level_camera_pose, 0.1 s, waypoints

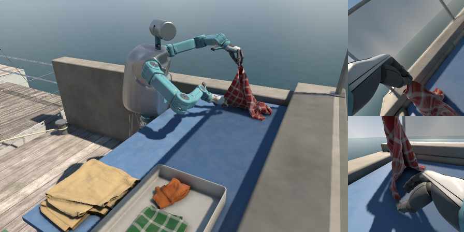R 297 707 1528, 28 74 61, 91 -1 -41, 42, tips 15 19 124, 21 76 126, 4 75 126. L 401 429 1546, 30 88 -36, -57 47 68, 0, tips 14 -43 124, 21 -49 125, 4 -46 125. Base. Camera 752, -1 46 89, 100 3 0
R574677632528574561591499459042t500500500i500500500m500500500 L600607636530588464443547568000t500500500i500500500m500500500 B500500500

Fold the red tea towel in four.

R577677637531575559588500453042m500501500 L600607636530589465443546568000t506465480i498523488m502512493
